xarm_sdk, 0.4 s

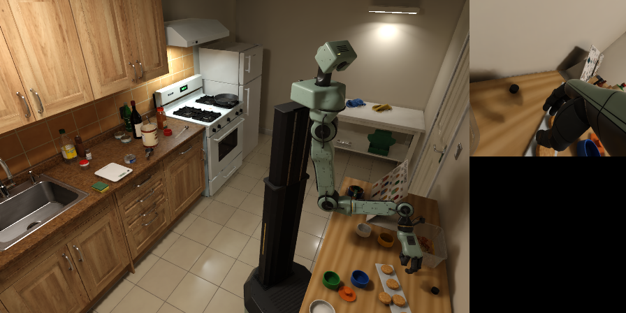R 533 211 957, 0 0 -100, 85 -52 0, 44, tips 19 25 149, 30 88 150, 8 88 150, -13 48 80. Base. Camera 882 -957 2085, -73 44 -52, 51 86 1
arm.set_servo_cartesian([533.4, 211.3, 957.0, 180.0, -0.1, 58.6])
arm.set_gripper_position(326)
arm.move_thumb(19.4, 24.6, 148.6)
arm.move_index(30.3, 87.8, 150.1)
arm.move_middle(8.1, 87.7, 149.7)
arm.move_ring(-13.3, 48.4, 80.0)
base.move(0.0, 0.0, 0.0)

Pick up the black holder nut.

arm.set_servo_cartesian([549.6, 218.4, 952.4, 180.0, -0.1, 58.6])
arm.move_thumb(19.5, 24.5, 149.0)
arm.move_index(30.3, 87.7, 149.4)
arm.move_middle(8.1, 87.8, 149.0)
arm.move_ring(-13.3, 48.3, 80.5)
